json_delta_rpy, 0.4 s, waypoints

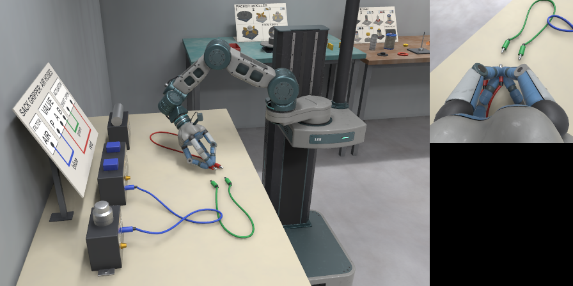R 268 -448 38, 62 46 -63, 7 -84 -54, 7, tips 0 -9 156, 8 0 157, 0 18 156, -19 0 156. Base. Camera 1520 -608 747, -88 13 -45, 14 99 0

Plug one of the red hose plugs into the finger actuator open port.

{"arm": {"position": {"x": -13.8, "y": -6.3, "z": 53.0}, "rotation": {"roll": -7.6, "pitch": 9.6, "yaw": -2.2}, "grip": 0.00, "thumb": {"thumb_x": 0.0, "thumb_y": 18.9, "thumb_z": -12.0}, "index": {"index_x": -29.0, "index_y": 0.0, "index_z": -21.2}, "middle": {"middle_x": 0.0, "middle_y": -27.4, "middle_z": -17.3}, "ring": {"ring_x": 26.9, "ring_y": 0.0, "ring_z": -16.5}}, "base": {"forward": -0.1, "left": 0.0, "turn_left": 0.0}}
